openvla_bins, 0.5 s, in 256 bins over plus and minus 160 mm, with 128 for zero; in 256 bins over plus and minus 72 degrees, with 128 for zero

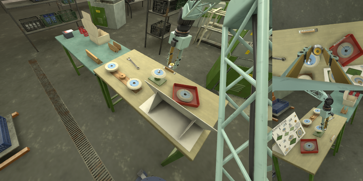R 296 -218 901, 0 64 77, 50 67 -55, 54. Camera 725, 0 -64 -77

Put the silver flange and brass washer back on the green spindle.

60 136 124 128 116 115 67
